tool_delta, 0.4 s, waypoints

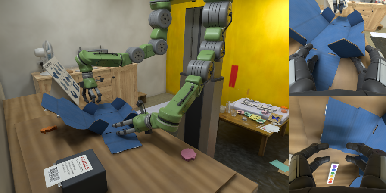R -305 395 994, 10 99 -10, 67 -14 -73, 39, tips 19 -27 131, 18 27 131, -18 27 130, -18 -28 130. L -77 400 747, -61 42 67, 74 0 68, 126, tips 18 77 143, 18 -71 145, -18 -64 148, -18 45 151. Base. Camera 442, -1 34 94, 100 2 0

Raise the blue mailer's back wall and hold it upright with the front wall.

R497507494501496503501t500500500i500500500m500500500r500500500 L501499496500500500484t500494505i500507504m500503502r500505497 B500500500
